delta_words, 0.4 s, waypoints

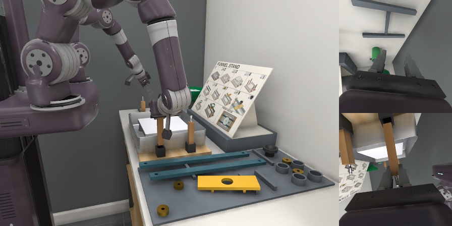R -36 234 736, -24 49 84, -96 0 -27, 19. L -126 260 1309, 34 82 47, -40 -33 85, 50. Base. Camera 406, 0 30 96, 100 1 0

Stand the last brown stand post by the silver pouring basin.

R right 1 down 19 away 1 tipaway 1 close 19 L right 0 B500500500
